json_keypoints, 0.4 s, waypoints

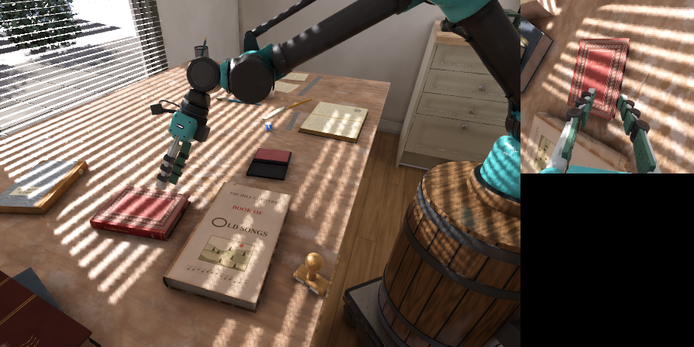R 484 798 822, -16 49 -86, 77 -49 -42, 45. Camera -128 788 1240, 77 -28 -58, -35 -94 -1
{"arm": {"points": [503.3, 739.2, 925.3, 459.3, 813.5, 836.0, 508.8, 782.1, 808.8]}}

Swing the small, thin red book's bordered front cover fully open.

{"arm": {"points": [500.7, 744.3, 902.7, 457.3, 819.0, 813.3, 506.5, 787.1, 786.1]}}
